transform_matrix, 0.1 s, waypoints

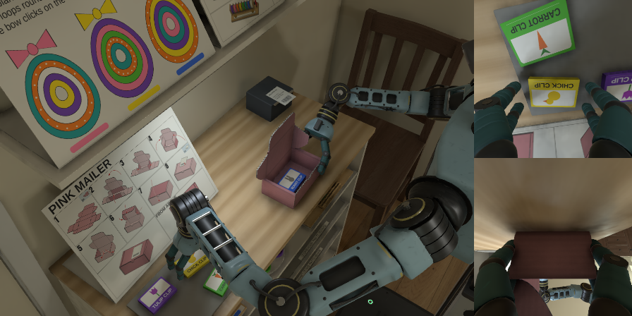R 460 -68 37, -3 82 -58, -100 -4 0, 102, tips 19 -59 132, 19 59 133, -19 59 132, -19 -61 132. L 514 380 35, 6 -1 -100, 17 99 0, 95, tips 19 55 131, 19 -55 131, -19 -55 131, -19 55 132. Base. Camera 46 809 1066, 41 -54 -73, -80 -60 -1
right matrix: 0.028 -0.999 -0.032 0.460 -0.577 -0.042 0.816 -0.068 -0.816 -0.004 -0.578 0.037; gripper: 0.102; thumb: 0.019 -0.059 0.132; index: 0.019 0.059 0.133; middle: -0.019 0.059 0.132; ring: -0.019 -0.061 0.132
left matrix: -0.983 0.170 0.064 0.514 0.170 0.985 -0.013 0.380 -0.065 -0.002 -0.998 0.035; gripper: 0.095; thumb: 0.019 0.055 0.131; index: 0.019 -0.055 0.131; middle: -0.019 -0.055 0.131; ring: -0.019 0.055 0.132
base: 0.000 0.000 0.000

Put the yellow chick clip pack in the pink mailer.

right matrix: 0.022 -0.999 -0.024 0.460 -0.571 -0.032 0.820 -0.067 -0.821 -0.005 -0.571 0.034; gripper: 0.087; thumb: 0.018 -0.026 0.135; index: 0.019 0.006 0.130; middle: -0.019 0.015 0.133; ring: -0.019 -0.026 0.135
left matrix: -0.984 0.167 0.065 0.514 0.167 0.986 -0.012 0.380 -0.066 -0.001 -0.998 0.022; thumb: 0.019 0.056 0.131; index: 0.019 -0.056 0.131; middle: -0.019 -0.056 0.131; ring: -0.019 0.055 0.131
